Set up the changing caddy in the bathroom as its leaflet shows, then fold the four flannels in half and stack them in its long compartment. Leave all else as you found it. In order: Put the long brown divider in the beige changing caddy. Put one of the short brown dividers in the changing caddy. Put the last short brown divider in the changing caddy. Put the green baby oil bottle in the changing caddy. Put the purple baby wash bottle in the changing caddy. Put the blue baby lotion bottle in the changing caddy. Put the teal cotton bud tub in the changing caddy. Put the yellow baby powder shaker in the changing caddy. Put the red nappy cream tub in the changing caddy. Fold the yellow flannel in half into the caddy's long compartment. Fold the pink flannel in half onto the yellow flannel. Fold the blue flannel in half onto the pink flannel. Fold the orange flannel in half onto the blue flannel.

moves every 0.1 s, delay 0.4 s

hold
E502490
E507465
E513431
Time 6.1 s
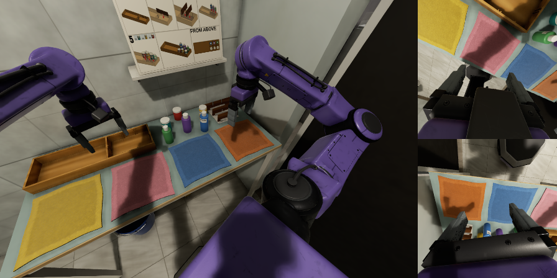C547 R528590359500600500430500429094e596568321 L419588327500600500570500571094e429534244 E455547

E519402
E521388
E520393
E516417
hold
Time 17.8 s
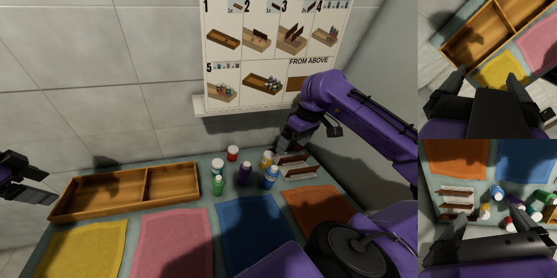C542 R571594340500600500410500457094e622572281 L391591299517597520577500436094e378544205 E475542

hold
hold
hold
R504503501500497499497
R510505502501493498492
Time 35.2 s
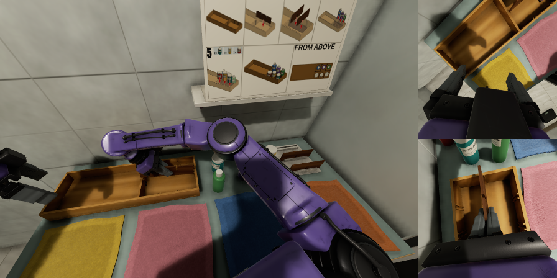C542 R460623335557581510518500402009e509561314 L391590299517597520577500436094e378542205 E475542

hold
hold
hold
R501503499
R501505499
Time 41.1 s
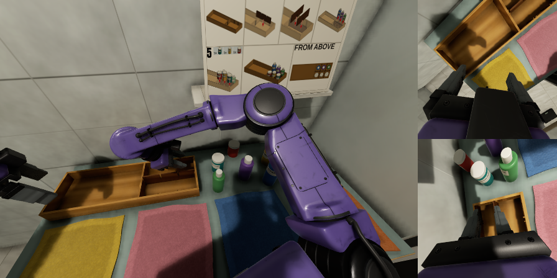C542 R479606337546579541517538409032e537538318 L391590299517597520577500436094e378542205 E475542

R558495509503501500500e560505495
R558496509502501500500e561511493
R558497510e561517490
R558498510501500499500e562523487
R559499510e562529483
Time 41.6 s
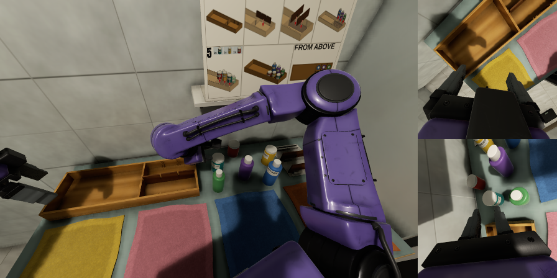C542 R504600341541575551516550415032e565536317 L391590299517597520577500436094e378542205 E475542

R560499510e561536479
R560499510e559543474
R560499510500501499500e553552471
R559500510
R559500510
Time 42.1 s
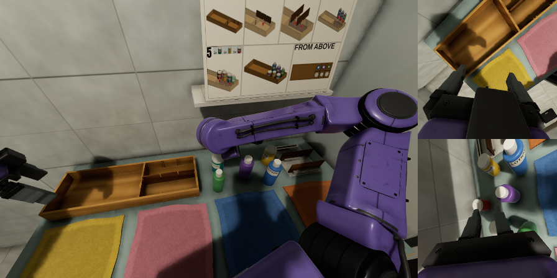C542 R531598345540574553516552416032e595548311 L391590299517597520577500436094e378542205 E475542

R558501509
R558502509e520563463
R558504508498500498500e514552461
R560505507496501498500e511539460
R559508506494501498500e508528463
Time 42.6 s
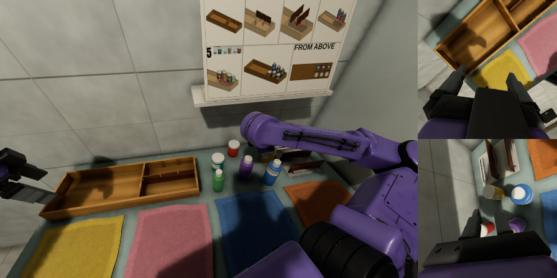C542 R558598350540575553515552416032e616576295 L391590299517597520577500436094e378542205 E475542

R558511505492501497500e505521468
R555516502488500496500e504512474
R552521500484500496500e504506479
R548525497482500496500e503500485
R545526496481500496500e503496489
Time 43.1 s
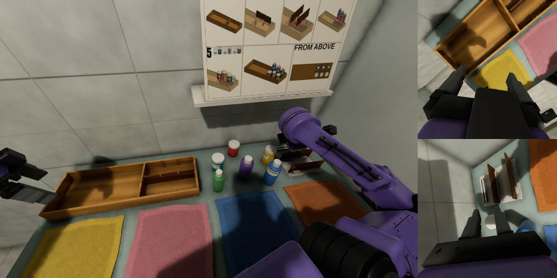C542 R584600353541577549515547413032e621595278 L391590299517597520577500436094e378542205 E475542

R541527496482500496500
R535528496483500497500
R527529496486500497500
R518529497490500498500
R510527498493500498500
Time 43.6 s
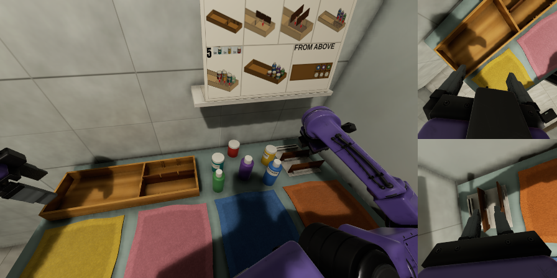C542 R607610353545585528518523404032e622596271 L391590299517597520577500436094e378542205 E475542

R503526499496500499500
R500524499497500499500
R500523499498500499500e498506500
R500519499498500500500e498506500
R500515500498500500500
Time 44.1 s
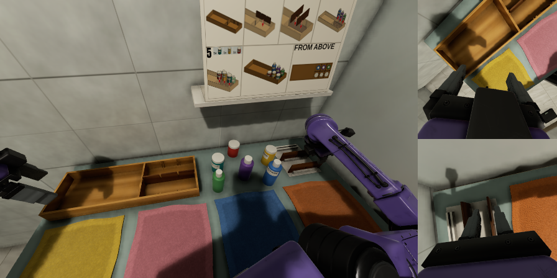C542 R617623352548587512518504402032e622597270 L391590299517597520577500436094e378542205 E475542

R500508500
hold
hold
hold
R500500500500500500492
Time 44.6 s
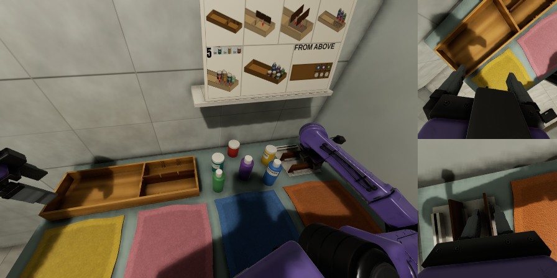C542 R617632351549587509518500402032e622599270 L391590299517597520577500436094e378542205 E475542

hold
hold
hold
R500500499500500500485
hold
hold
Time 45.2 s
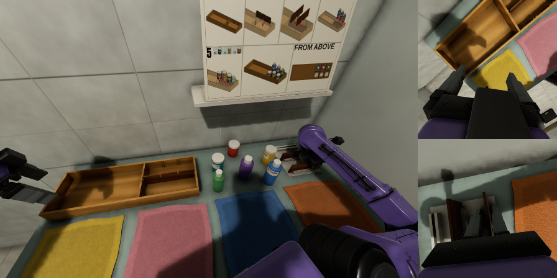C542 R617633351549587509518500402024e622599270 L391590299517597520577500436094e378542205 E475542

hold
R500500500500500500495
R500500500500500500495
hold
hold
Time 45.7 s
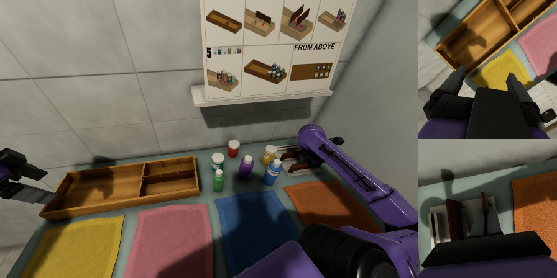C542 R617633351549587509518500402009e622599270 L391590299517597520577500436094e378542205 E475542

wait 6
R500496499
R500492499
R500487500
R500483500
R499479501502499501500
R498475501503497502500
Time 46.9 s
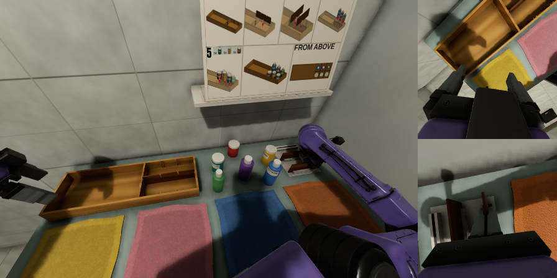C542 R617632351549587509518500402009e622599270 L391590299517597520577500436094e378542205 E475542

R496470502506495503500
R494466502508492504500
R492462503510490505500e497512496
R491459503511488506500
R487459503511486505500
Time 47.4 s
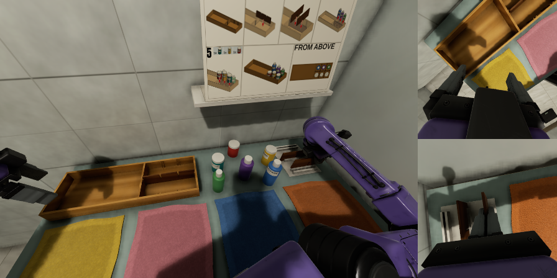C542 R616621351547587514521504402009e622597270 L391590299517597520577500436094e378542205 E475542

R482463502509485504500
R474470499506483502500
R468478497504481500500
R463485496502480498500
R461490495500481497500
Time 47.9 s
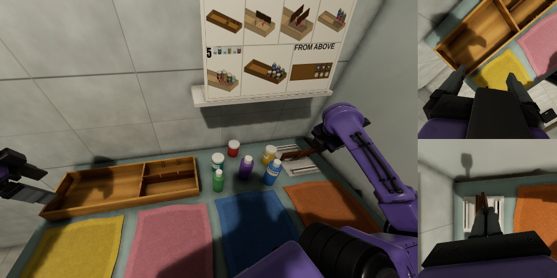C542 R611603353535586536539522411009e621602269 L391590299517597520577500436094e378542205 E475542

R460494494498481496500
R460496494498481496500e500495510
R460497493498481496500
R460498493497481495500
R459498493497481495500
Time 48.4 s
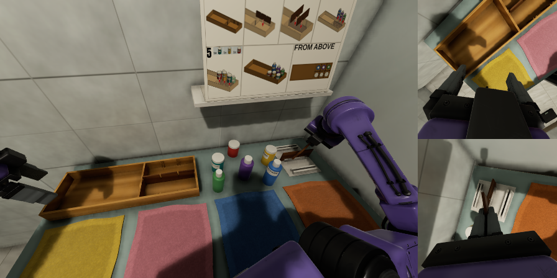C542 R594596351524584548565522428009e621600271 L391590299517597520577500436094e378542205 E475542

R458498493497481495500
R457498492498481495500
R454498492498481495500
R450498491498481495500
R445499490498482496500
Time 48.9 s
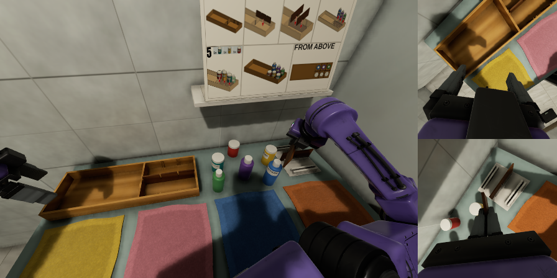C542 R575595347516585550586514450009e621595277 L391590299517597520577500436094e378542205 E475542

R443500489498483496500
R441500489498485497500
R441500489499486498500
R440501489499488499500
R440501489499490500500
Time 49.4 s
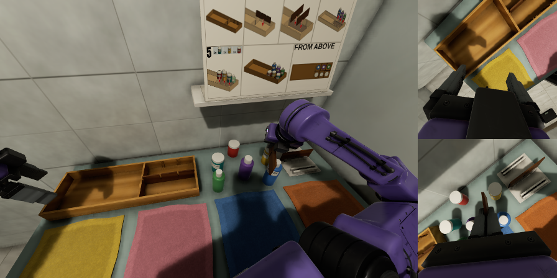C542 R551594343508585551597504477009e619582290 L391590299517597520577500436094e378542205 E475542

R440501489499491500500
R441502489500492500500
R441502489500492501500
R441501490500492501500
R441501490500492501500
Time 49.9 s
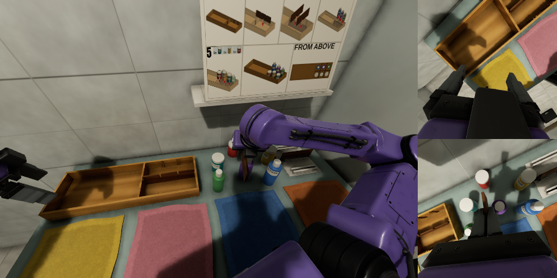C542 R523595338502586551600501495009e605559306 L391590299516597520577500436094e378542205 E475542

R441502491500493501500e445478519
R441503492500493501500e445485517
R441504494500493501500e445490514
R442505497500494501500e446494511
R444508501500495501500e448500510
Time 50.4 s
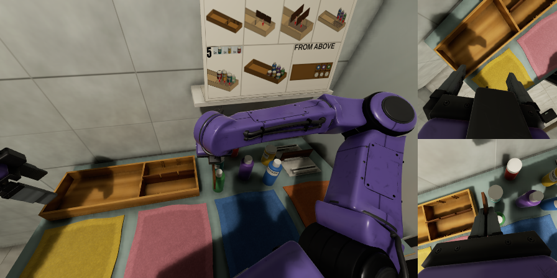C542 R496596333497586550600500508009e581543316 L391590299517597520577500436094e378542205 E475542

R446511507500496501500
R450514514500497501500
R455517521
R460518523e465519507
R464519523
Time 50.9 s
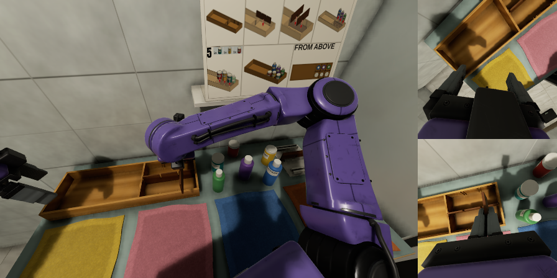C542 R470600332493587549599499516009e556541321 L391590299517597520577500436094e378542205 E475542

R469520519
R476520516
R486520510
R494519505
R499516502
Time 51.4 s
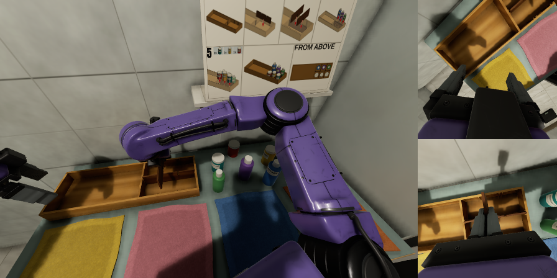C542 R452609340492587549598499518009e539548323 L391590299517597520577500436094e378542205 E475542

R500512501e500509503
hold
R500502501
hold
R501500500
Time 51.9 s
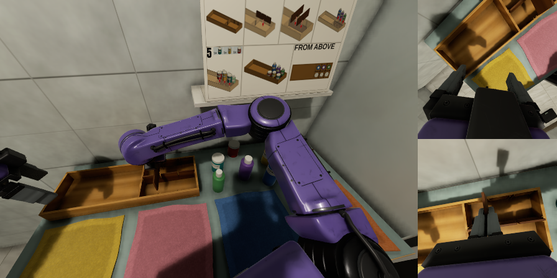C542 R448617343491587549598500518009e534552324 L391590299517597520577500436094e378542205 E475542

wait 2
R500503500
R500505500
R500507500
R500507500
R500508500
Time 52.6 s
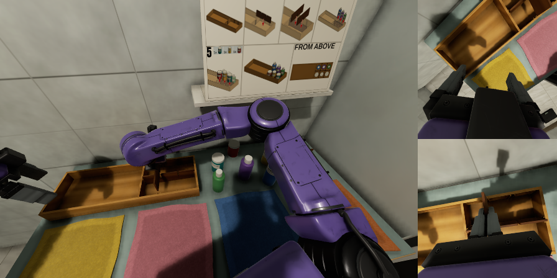C542 R448617343491587549598500518009e535553325 L391590299517597520577500436094e378542205 E475542

R500508500
R501507500
R501507500
hold
hold
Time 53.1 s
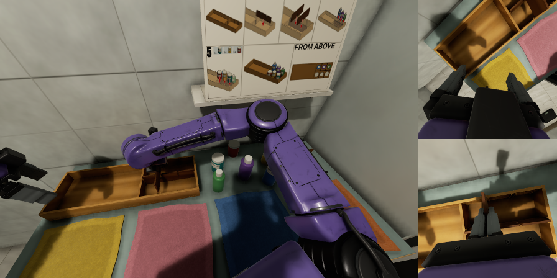C542 R448621343491587549598500518009e534555325 L391590299517597520577500436094e378542205 E475542

R500500500
hold
hold
R500504500
R500508500
R500510500
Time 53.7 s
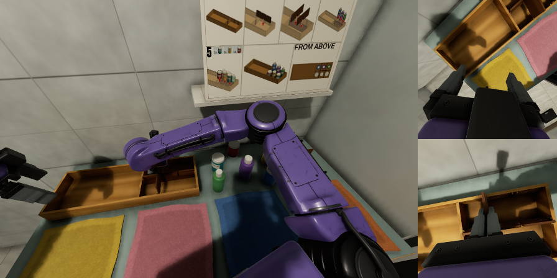C542 R448623343491587549598500518009e534555325 L391590299517597520577500436094e378542205 E475542

R500510500
R500510500e499507502
R500510500e499507502
R500509500e500507502
R501508500
R500507500
